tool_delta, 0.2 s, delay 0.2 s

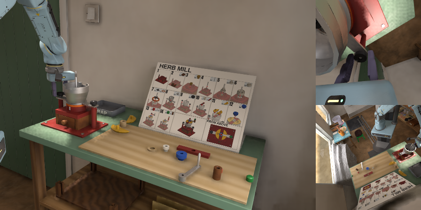R -402 306 1032, 0 100 0, -75 0 -66, 34. Base. Camera 429, 2 30 95, 100 -7 0

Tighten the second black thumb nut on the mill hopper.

R507499501500500454500 B500500500
